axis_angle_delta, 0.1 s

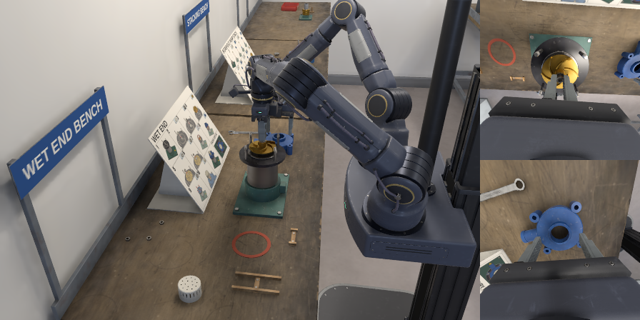R 423 -407 80, 0 0 -100, -99 10 0, 76. L 442 -84 228, 0 0 -100, -3 -100 0, 12. Base. Camera 269 1134 888, 17 -84 -52, -98 -18 -3

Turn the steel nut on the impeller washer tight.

right position: 0.0 0.0 0.0
left position: 0.0 0.0 -0.1; rotation: 0.00 0.00 -1.00 18.5; gripper: 2.7
base: 0.0 0.0 0.0
